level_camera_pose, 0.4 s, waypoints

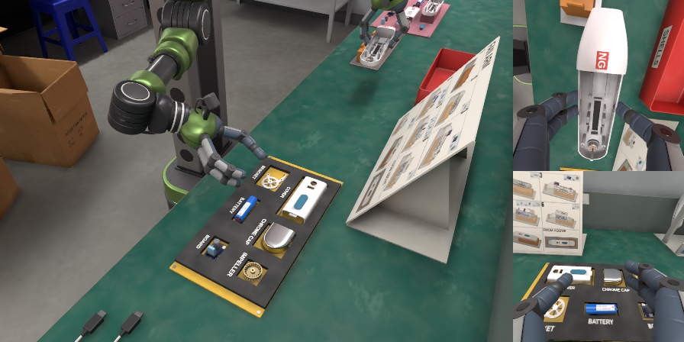R -18 479 564, 79 39 -48, -46 -14 -88, 73, tips 0 -46 145, 12 44 147, -12 45 147. L 338 446 1045, 0 100 0, 89 0 -46, 45, tips 0 30 144, 12 -32 146, -12 -33 146. Base. Camera 603, 0 66 75, 100 0 0
R495620391579539452454486412073t500500500i500500500m500500500 L584611511500600500589500454045t500500500i500500500m500500500 B500500500

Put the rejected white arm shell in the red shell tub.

R495620391579539452454486412074 L624612514500600500587500451030t500467487i500531490m500532490
